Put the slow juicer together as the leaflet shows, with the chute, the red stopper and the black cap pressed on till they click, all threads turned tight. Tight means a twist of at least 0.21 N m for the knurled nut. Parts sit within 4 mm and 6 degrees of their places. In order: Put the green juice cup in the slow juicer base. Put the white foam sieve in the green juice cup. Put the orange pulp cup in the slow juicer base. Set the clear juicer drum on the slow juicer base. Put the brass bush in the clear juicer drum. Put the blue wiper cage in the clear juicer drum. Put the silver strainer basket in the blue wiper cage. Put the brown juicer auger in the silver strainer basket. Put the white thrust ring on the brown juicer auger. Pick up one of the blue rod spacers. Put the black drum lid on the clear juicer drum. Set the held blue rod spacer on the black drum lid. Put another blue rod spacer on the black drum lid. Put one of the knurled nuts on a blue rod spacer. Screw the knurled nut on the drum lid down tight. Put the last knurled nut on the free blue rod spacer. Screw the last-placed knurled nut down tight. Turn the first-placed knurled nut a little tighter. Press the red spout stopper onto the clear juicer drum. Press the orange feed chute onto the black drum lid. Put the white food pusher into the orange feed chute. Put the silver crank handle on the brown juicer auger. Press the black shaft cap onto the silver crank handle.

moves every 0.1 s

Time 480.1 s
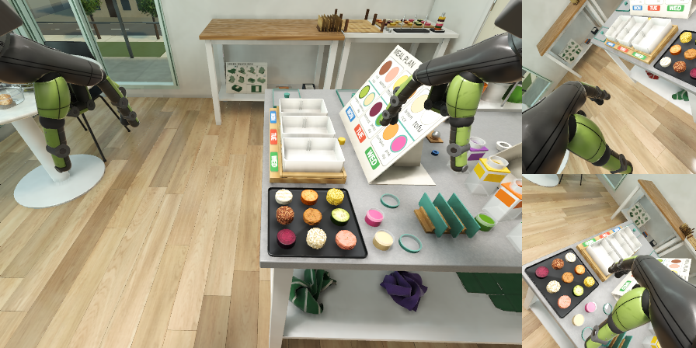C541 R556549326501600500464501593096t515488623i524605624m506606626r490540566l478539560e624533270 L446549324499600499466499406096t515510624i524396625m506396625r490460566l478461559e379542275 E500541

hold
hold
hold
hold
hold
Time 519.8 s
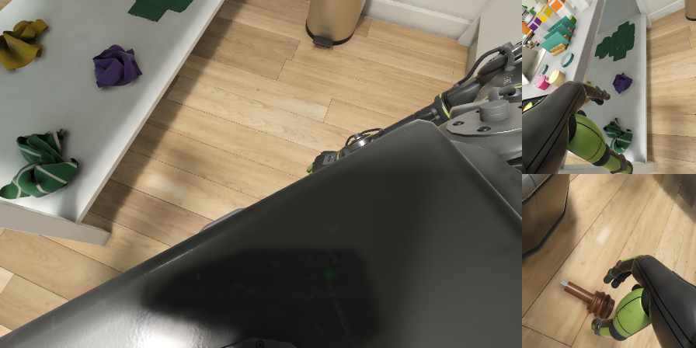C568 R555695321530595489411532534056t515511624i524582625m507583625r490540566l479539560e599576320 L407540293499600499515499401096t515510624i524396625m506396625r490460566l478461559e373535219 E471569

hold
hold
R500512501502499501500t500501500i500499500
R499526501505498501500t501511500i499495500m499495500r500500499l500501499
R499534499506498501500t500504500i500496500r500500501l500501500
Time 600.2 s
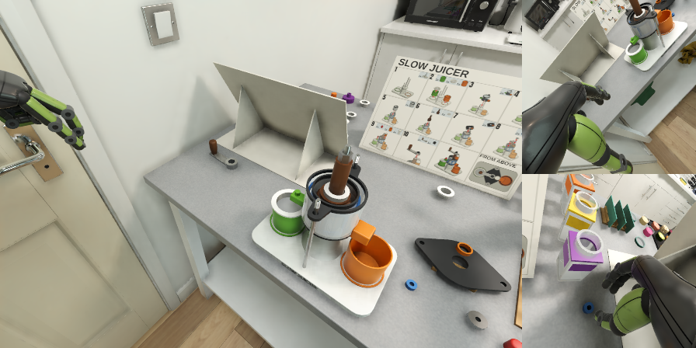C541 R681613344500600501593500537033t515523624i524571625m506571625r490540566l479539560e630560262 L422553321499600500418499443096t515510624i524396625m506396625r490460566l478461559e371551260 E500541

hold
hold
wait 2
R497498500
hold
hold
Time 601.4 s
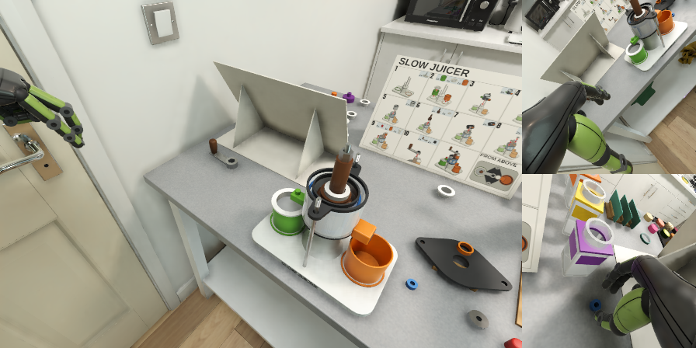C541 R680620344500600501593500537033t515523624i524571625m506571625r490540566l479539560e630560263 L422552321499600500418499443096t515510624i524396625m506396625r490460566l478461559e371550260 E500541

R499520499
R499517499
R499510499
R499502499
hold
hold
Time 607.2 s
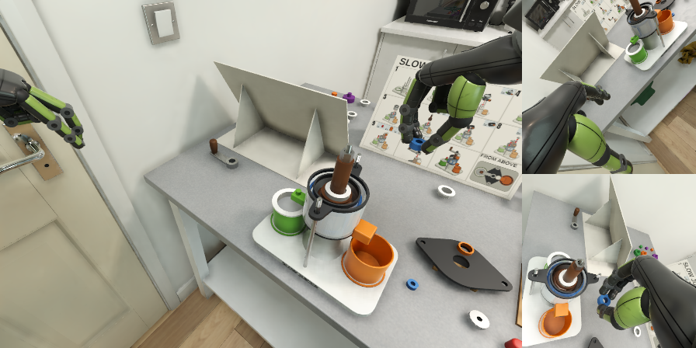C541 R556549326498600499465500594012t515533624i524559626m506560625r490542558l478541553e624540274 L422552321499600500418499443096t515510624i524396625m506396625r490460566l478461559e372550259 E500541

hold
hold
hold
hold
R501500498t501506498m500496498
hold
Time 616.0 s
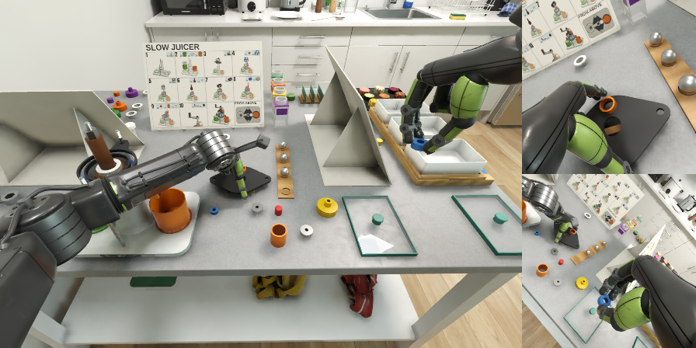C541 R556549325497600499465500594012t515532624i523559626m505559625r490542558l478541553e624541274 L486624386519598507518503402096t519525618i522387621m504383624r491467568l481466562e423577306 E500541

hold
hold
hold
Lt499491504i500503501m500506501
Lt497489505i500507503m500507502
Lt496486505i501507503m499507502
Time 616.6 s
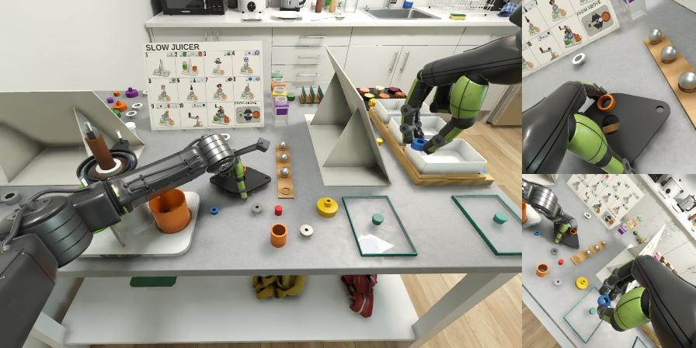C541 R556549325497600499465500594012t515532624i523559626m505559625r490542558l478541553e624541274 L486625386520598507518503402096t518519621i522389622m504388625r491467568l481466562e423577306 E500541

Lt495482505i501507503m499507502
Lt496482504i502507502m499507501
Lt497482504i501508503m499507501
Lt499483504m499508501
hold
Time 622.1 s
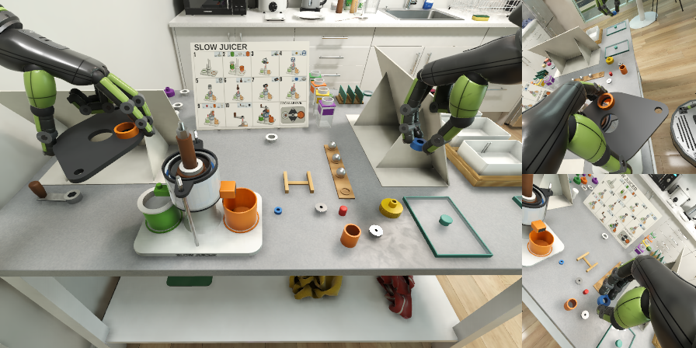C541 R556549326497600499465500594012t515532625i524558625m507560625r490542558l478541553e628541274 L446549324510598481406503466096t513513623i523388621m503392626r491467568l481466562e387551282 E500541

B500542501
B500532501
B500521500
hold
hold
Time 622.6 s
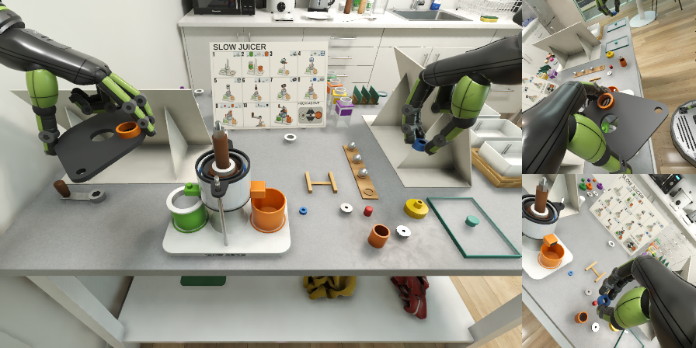C541 R557549326497600499465500594012t515532625i524558625m507560625r490542558l478541553e626541273 L447549324510598481406503466096t513513623i523388621m503392626r491467568l481466562e385551282 E500541

R503500499 L506498500 B500500500
R496500498500496500500 L512496508500501500500
R487500497500491500500 L519496517500502500500
R485501497500487500500 L531496525500503501500
R486502497500485500500 L541497530500504501500
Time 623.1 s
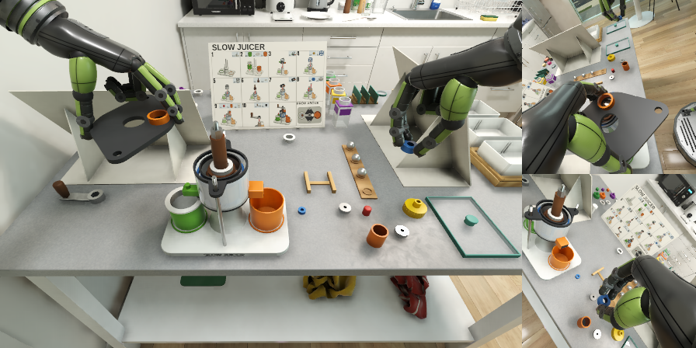C541 R552550325497600498452501588012t515532625i524558625m507560625r490542558l478541553e624541275 L457548333508598480405502470096t513513623i523388621m503392626r491467568l481466562e392549291 E500541

R486502495500484500500 L545502531500505501500
R485502495500484500500 L544509530500504501500
R484502495500484500500 L541515529500504501500
R483502495500484501500 L536518526501504501500e534499518
R484502496500484501500 L525520518
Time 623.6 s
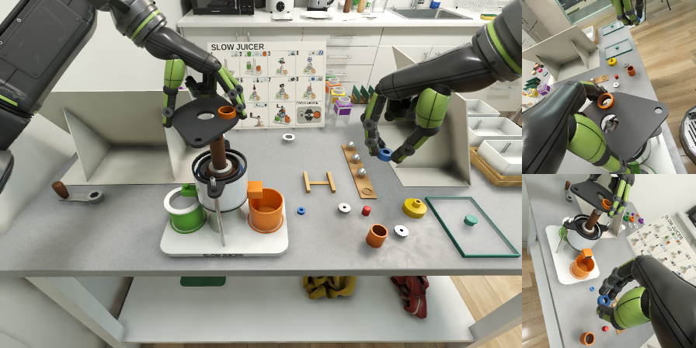C541 R543552323498600497428500569012t515532625i524558625m507560625r490542558l478541553e620543280 L478555349504598479403499478096t513513623i523388621m503392626r491467568l481466562e412547305 E500541

R485502496501485500500 L513519509501501500500
R487501496501489500500 L503512502
R491501497500492500500 L499503499
R495500497
L499499499
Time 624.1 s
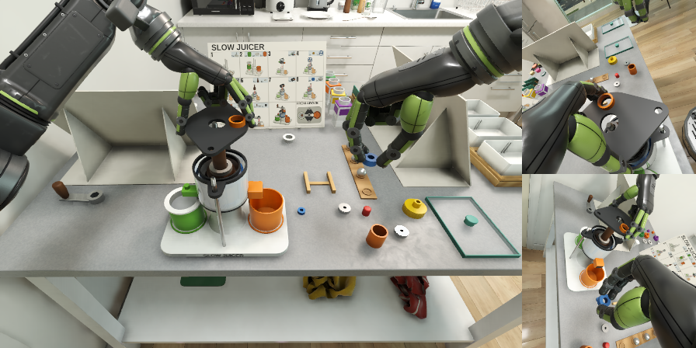C541 R539553322498600497418500557012t515532625i524558625m507560625r490542558l478541553e618544283 L481560350504598479402500478096t513513623i523388621m503392626r491467568l481466562e415549306 E500541

hold
hold
R499499500500500500500 L497500499499500499500
Rt502507498 L495501499
R499499499
L498499498500500499500
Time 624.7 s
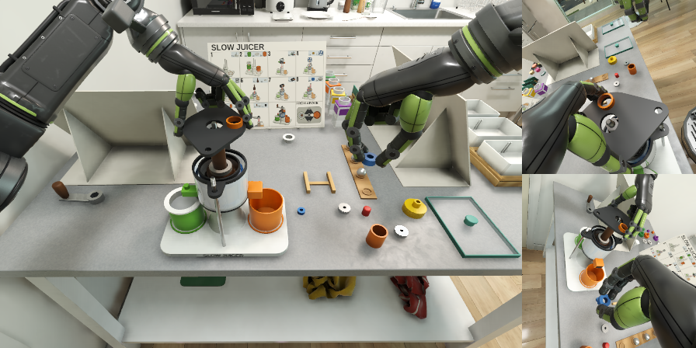C541 R539553322498600497418500557012t516532625i524559625m507560625r490542558l478541553e618544283 L479560350505597478402500478096t513513623i523388621m503392626r491467568l481466562e414550306 E500541

hold
hold
L500504499
L500508499
L500510499
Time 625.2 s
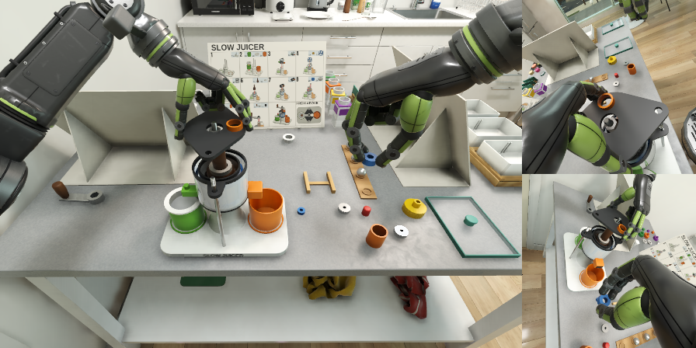C541 R539553322498600497418500557012t516532624i524559625m507559625r490542558l478541553e618544284 L479562350506597478402501478096t513513623i523388621m503392626r491467568l481466562e413551306 E500541

L500509499
L500508499
L499507498
L499509498
L499511499
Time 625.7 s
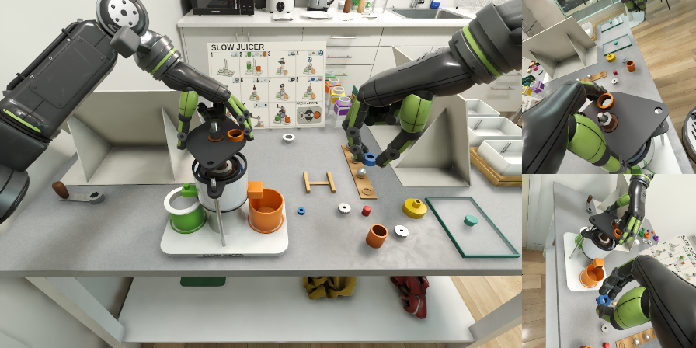C541 R539553322498600497418500557012t516532624i524559625m507559625r490542558l478541553e618544283 L479568350506597478402501478096t513513623i523388621m503392626r491467568l481466562e412555305 E500541

L500510499
L500507499
L499503499
hold
hold
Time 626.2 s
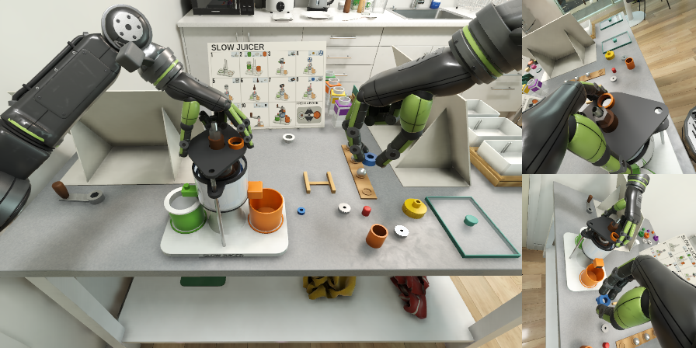C541 R539553322498600497418500557012t516532624i524559625m507560625r490542558l478541553e618544283 L479571350506597478402501478096t513513623i523388621m503392626r491467568l481466562e411557305 E500541

hold
L500502499
L500504499
Rt500507498 L499506498
L499506498
L500505499
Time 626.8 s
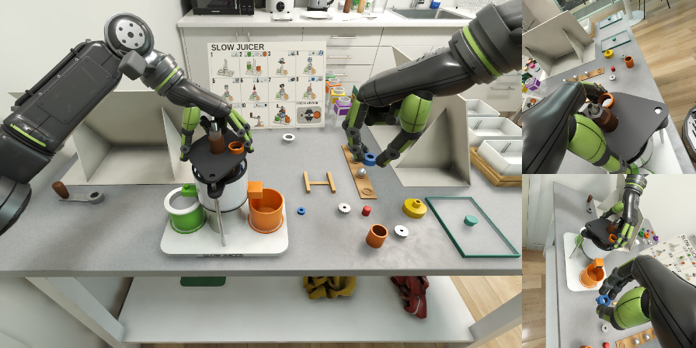C541 R539553322498600497418500557012t516532624i524559625m507560625r490542558l478541553e618544283 L479574350506597478402501478096t513513623i523388621m503392626r491467568l481466562e411559304 E500541

L500505499
L500505499
L499505499
L499505499
L499505499
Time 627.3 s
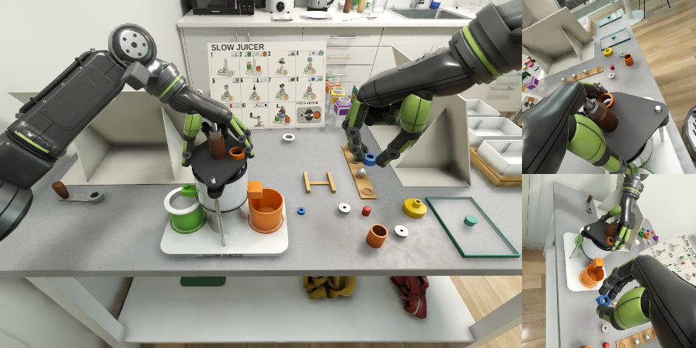C541 R539553322498600497418500557012t516532624i524559625m507560625r490542558l478541553e618544283 L480577350506597478402501478096t513513623i523388621m503392626r491467568l481466562e410561304 E500541

L499503499
Le499497500
hold
hold
Lt505507498i501496498m500494499
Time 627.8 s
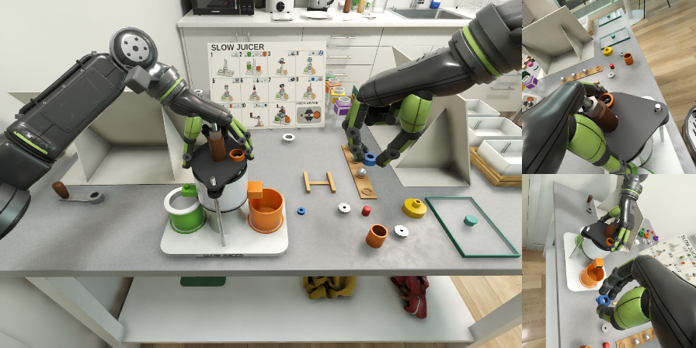C541 R539553322498600497418500557012t516532624i524559625m507560625r490542558l478541553e618544284 L479578350506597478402501478096t513513623i523388621m503392626r491467568l481466562e410560304 E500541

Lt506512495m500493498
Lt506512495m500493498
Lt504510495i500498499m500495498
Lt501505498i499502501m501498500
Lt499502499i498503501
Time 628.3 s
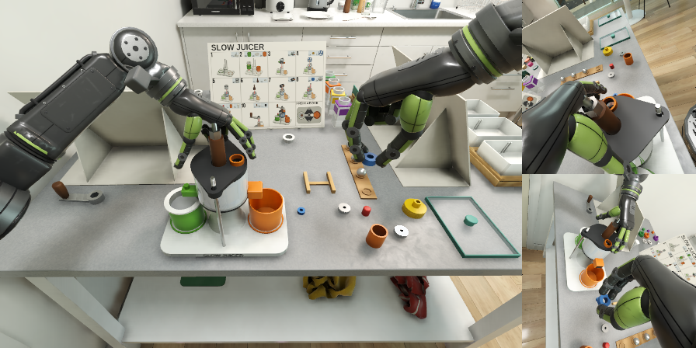C541 R539553322498600497418500557012t516532624i524559625m507560625r490542558l478541553e618544284 L479578350506597478402501478096t520527617i524384619m503383623r491467568l481466562e410560304 E500541

Lt499499500
Lt499500500i499503501
Li499503502
Lt500499501
hold
Li500497499
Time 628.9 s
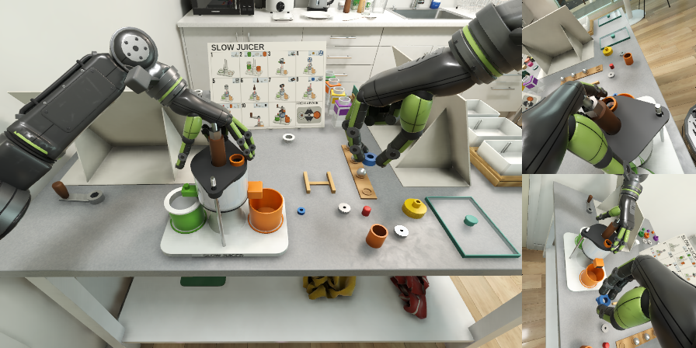C541 R539553322498600497418500557012t516532624i524559625m507560625r490542558l478541553e618544283 L479578350506597478402501478096t519523619i522390622m504383624r491467568l481466562e410560304 E500541

R498499500 L500497499i500496498
R490502507 L500486499
R479504516500499500500 L499472499
R469507523499498500500 L498460499i501500500
R464508528e472497527 L497453498i500501501
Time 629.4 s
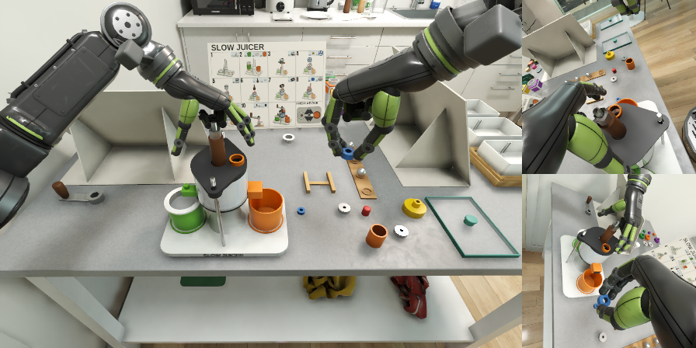C541 R531555328498600496417500555012t515532624i524559625m507560625r490542558l478541553e611544291 L479568350506597478402501478096t519524618i522386620m504383624r491467568l481466562e412555305 E500541

R462509530500499499500 L489454493501498501500
R461509530500498500500 L478460487502496502500i499500500
R460509530500498500500 L466473481504494502500i500499500
R461509531 L459487477504492502500e461498476
R461509531500499500500 L455495475504491502500
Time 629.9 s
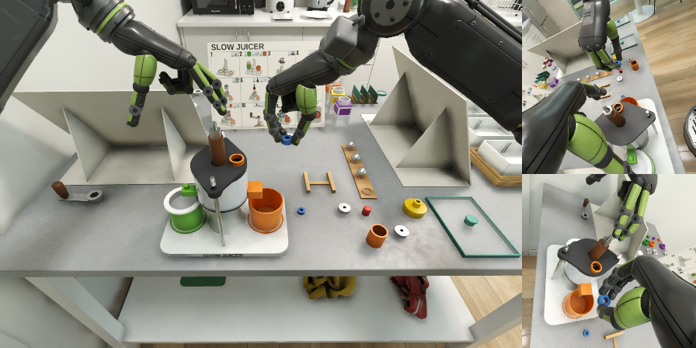C541 R510560345499600495415502553012t515532624i524559625m507560625r490542558l478541553e592543304 L466551343505599483405499469096t519525618i522386621m504383624r491467568l481466562e402547299 E500541

R461509531500498500500 L455497474504492502500
R462509531 L456499475505492502500
R463509531501498500500 L457499475505491503500
R464508530e453496509 L458499475504491503500
R467507528500499501500 L458499475504492503500
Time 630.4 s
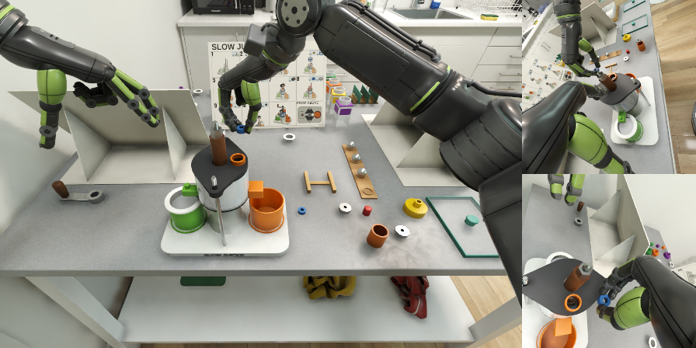C541 R490566362500600493413503550012t515532624i524559625m507560625r490542558l478541553e568542312 L442551330502600493411499454096t519525618i522387621m504383624r491467568l481466562e383550280 E500541

R474505522500499501500 L459499476504492503500
R482504516 L462499478503493502500e479500461
R491501508 L472501483502495502500
L483503488502496502500
L493502494
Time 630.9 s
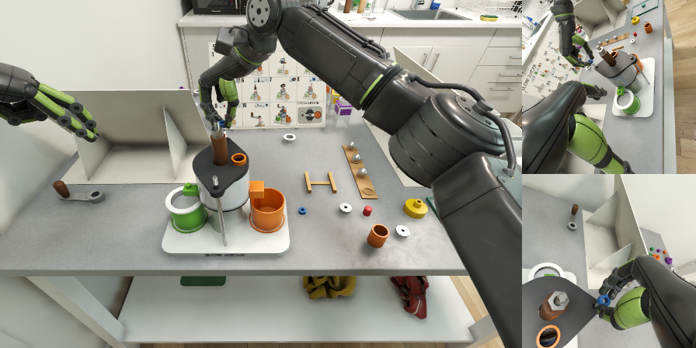C541 R481568370500600493413503549012t515532624i524559625m507560625r490542558l478541553e555542313 L425552321499600499417499444096t519525618i522387621m504383624r491467568l481466562e374551262 E500541

hold
hold
R501499499
hold
hold
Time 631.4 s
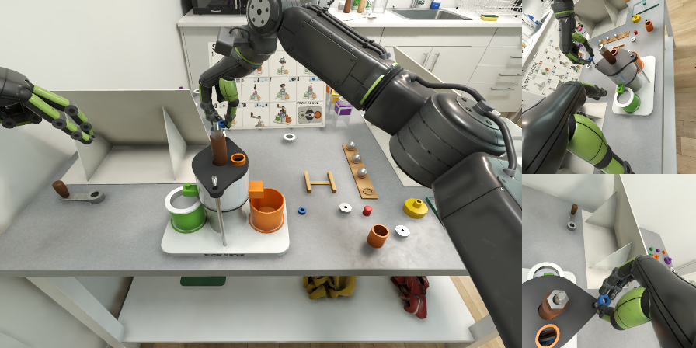C541 R481568370500600493413503549012t515532624i524559625m507560625r490542558l478541553e555542313 L423552320499600499418499443096t519525618i522387621m504383624r491467568l481466562e373551261 E500541

R502498498 L502498498
L503498499
hold
hold
hold
R502501498 L501499498
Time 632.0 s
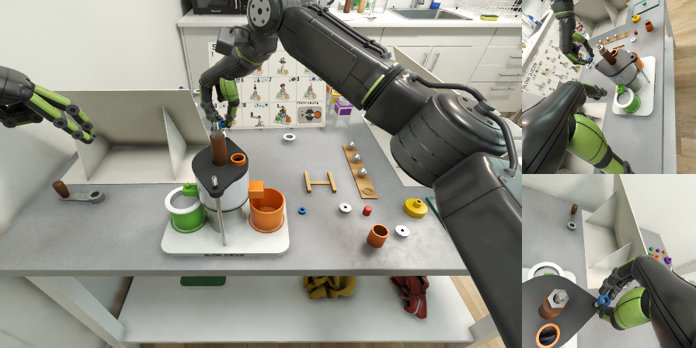C541 R481568370500600493413503549012t515532624i524559625m507560625r490542558l478541553e555542313 L424552320499600499418499443096t519525618i522387621m504383624r491467568l481466562e373551261 E500541

R502503497501499500500
R502504497
R502504499
R501504499
R501504499
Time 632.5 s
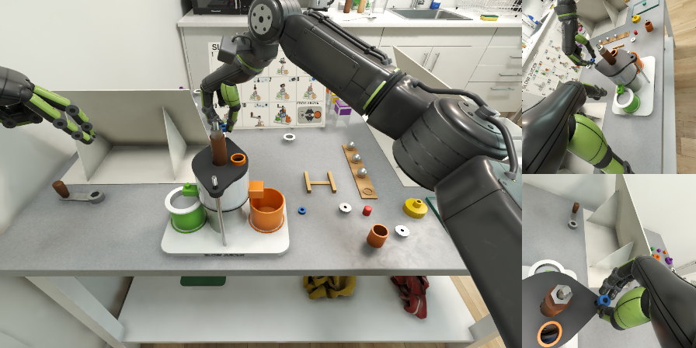C541 R482571369500600494413503549012t515532624i524559625m507560625r490542558l478541553e556543313 L424552320499600499418499443096t519525618i522387621m504383624r491467568l481466562e373551261 E500541

hold
hold
R501501499
hold
R501500499
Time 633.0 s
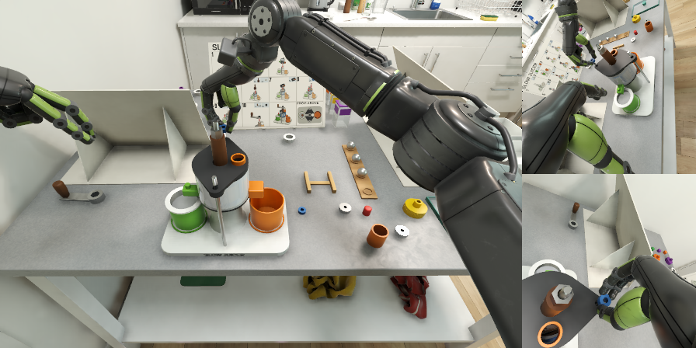C541 R482571369500600494413502549012t515532624i524558625m507559624r490542558l478541553e557544313 L424552320499600499418499443096t519525618i522387621m504383624r491467568l481466562e373551261 E500541

R501496499
R501491498
R501491498
hold
hold
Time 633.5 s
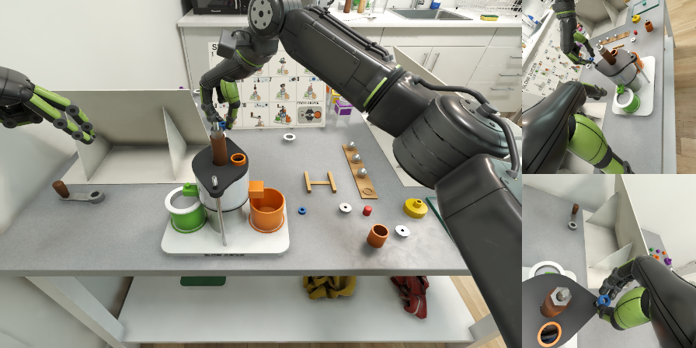C541 R482569369500600494413503549012t515532624i524559625m507560625r490542558l478541553e556542313 L424552320499600499418499443096t519525618i522387621m504383624r491467568l481466562e373551261 E500541

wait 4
R501499499
hold
hold
R501500499
R501501500500500501500
R501503500
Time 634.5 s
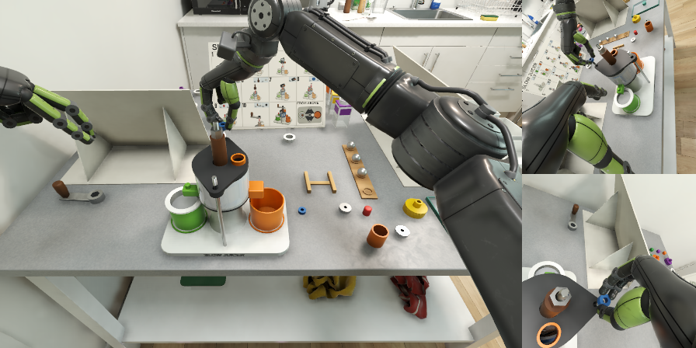C541 R481569370499600494413502549012t515532624i524559625m507560625r490542558l478541553e556543313 L424552320499600499418499443096t519525618i522387621m504383624r491467568l481466562e373551261 E500541

R502504499
R502504498
R501503499
R501502499
hold
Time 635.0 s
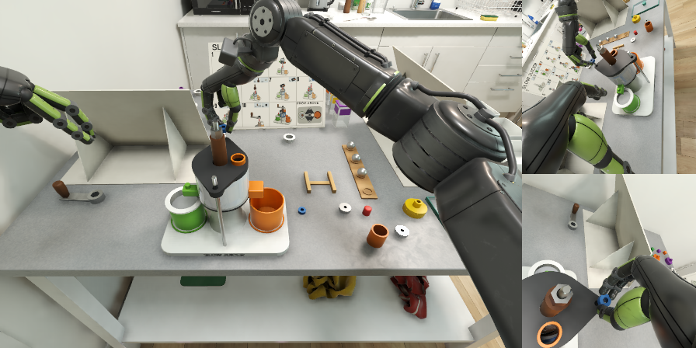C541 R482571370499600494413502549012t515532624i524559625m507559624r490542558l478541553e557544314 L424552320499600499418499443096t519525618i522387621m504383624r491467568l481466562e373551261 E500541

R501502499499501500500
hold
R501501499500500500500
R501500499
R501496499
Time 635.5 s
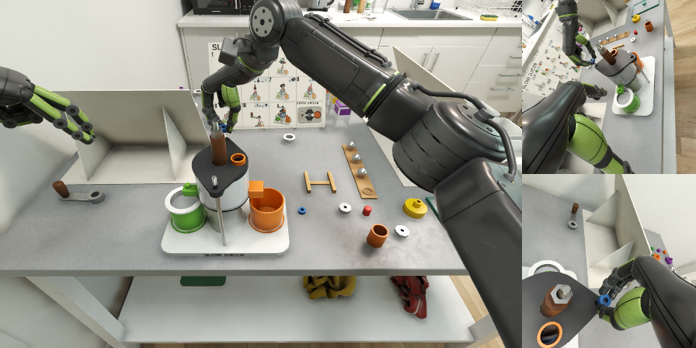C541 R482571370499600494413502549012t515532624i524559625m507559624r490542558l478541553e557544313 L424552320499600499418499443096t519525618i522387621m504383624r491467568l481466562e373551261 E500541

R501492499
R501492498
hold
hold
hold
R501499499499500500500
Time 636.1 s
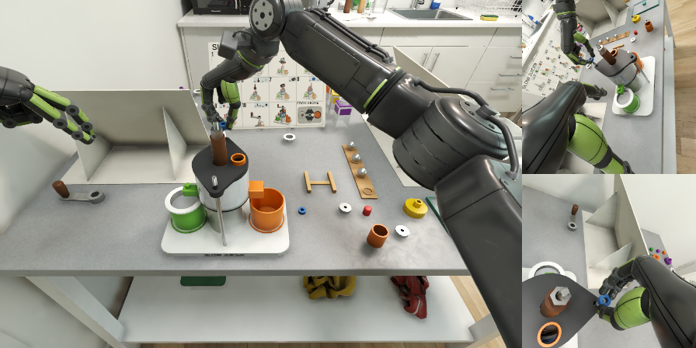C541 R482569369499600494413502549012t515532624i524559625m507560625r490542558l478541553e556543313 L424552320499600499418499443096t519525618i522387621m504383624r491467568l481466562e373551261 E500541

R501500499
R501501499499500501500
R501503499499500501500
R502504499
R501505499
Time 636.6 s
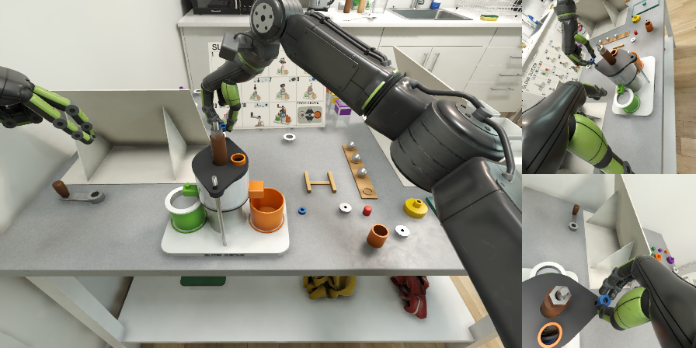C541 R482570369498600492413502549012t515532624i524559625m507560625r490542558l478541553e556544313 L424552320499600499418499443096t519525618i522387621m504383624r491467568l481466562e373551261 E500541

hold
hold
hold
R501496499
R501491499
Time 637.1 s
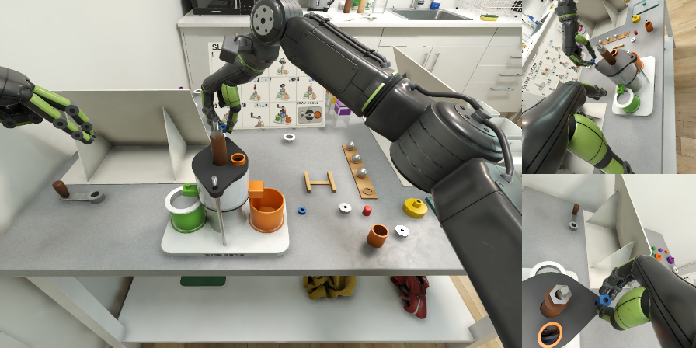C541 R482571370498600492413502549012t515532624i524559625m507559625r490542558l478541553e556544313 L424552320499600499418499443096t519525618i522387621m504383624r491467568l481466562e373551261 E500541

R501492498
hold
hold
R502498499
hold
hold
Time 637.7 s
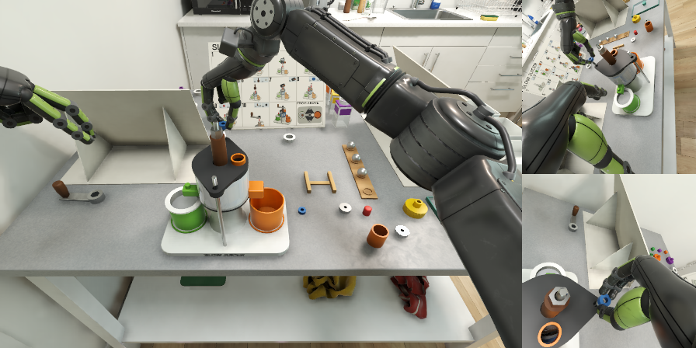C541 R482569369498600492413502549012t515532624i524559625m507560625r490542558l478541553e555543313 L424552320499600499418499443096t519525618i522387621m504383624r491467568l481466562e373551261 E500541

R500500500499500500500
R500502501499500499500
R500504501499500499500
R501505499
R501506499
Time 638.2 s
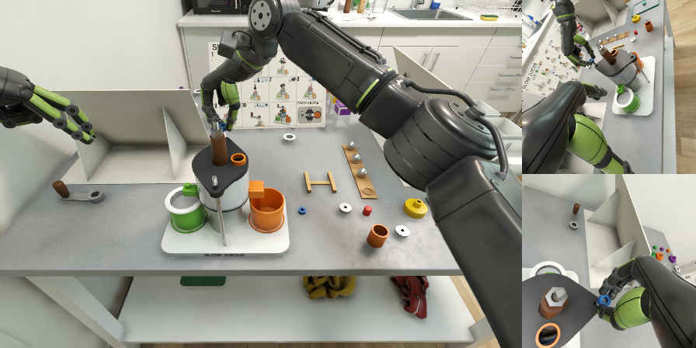C541 R481571370499599490413504549012t515532624i524559625m507560625r490542558l478541553e554544313 L424552320499600499418499443096t519525618i522387621m504383624r491467568l481466562e373551261 E500541

R502505499
R501503499
hold
hold
hold
